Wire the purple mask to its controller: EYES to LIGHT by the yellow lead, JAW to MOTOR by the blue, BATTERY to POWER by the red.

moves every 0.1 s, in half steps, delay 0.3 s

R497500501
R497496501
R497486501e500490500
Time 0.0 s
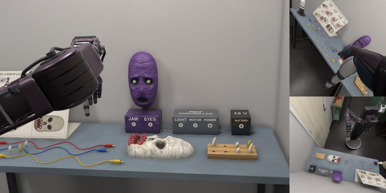C516 R455569492500600500484500599080t513490603i518589604m503590605r489590602l476588586e463527403

R497474501e500474500
R497462501e502464501
R497454501e502460501
R497448501e500458500
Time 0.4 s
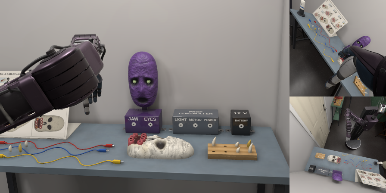C516 R455567492500600500484500599080t513490603i518589604m503590605r489590602l476588586e463527403

R497452501e500458500
R497456501e502460501
R497458501e502458501
R497454501e500456500
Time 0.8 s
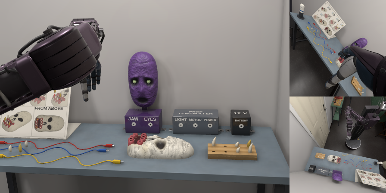C516 R455557492500600500484500599080t513490603i518589604m503590605r489590602l476588586e463518403

R497456501e500458500
R497458501e500460500
R497460501e502462501
R497460501e502460501
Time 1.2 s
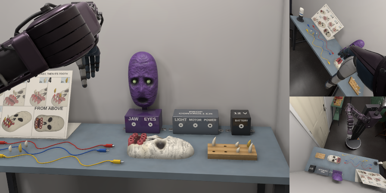C516 R455548492500600500484500599080t513490603i518589604m503590605r489590602l476588586e463509403

R497458501e502458501
R497456501e500458500
R497456501e500460500
R496460500e500462500
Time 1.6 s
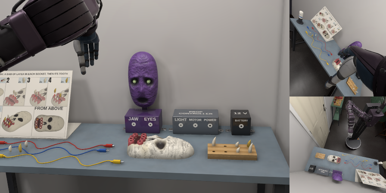C516 R455539492500600500484500599080t513490603i518589604m503590605r489590602l476588586e463498403

R497462501e502462501
R497466501e502460501
R497474501e502466501
hold
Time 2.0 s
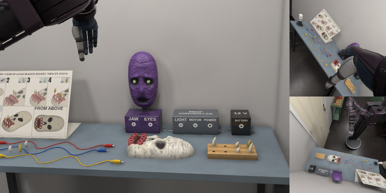C516 R455530492500600500484500599080t513490603i518589604m503590605r489590602l476588586e463489403

R497496501
hold
hold
hold
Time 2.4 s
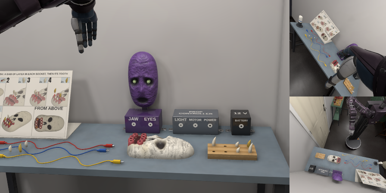C516 R455527492500600500484500599080t513490603i518589604m503590605r489590602l476588586e463485403

hold
R493498506
R488498516501496498500
R478498527502494496500
R470498539504492495500e514516540
R460496552506490496500e520528551
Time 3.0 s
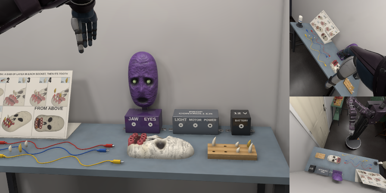C516 R454527492500600500484500599080t513490603i518589604m503590605r489590602l476588586e463485403

R452494559507488499500e519534562
R445494565511488501500e518542568
R438494570516490503500e516550574
R434492573518494509500e513558575
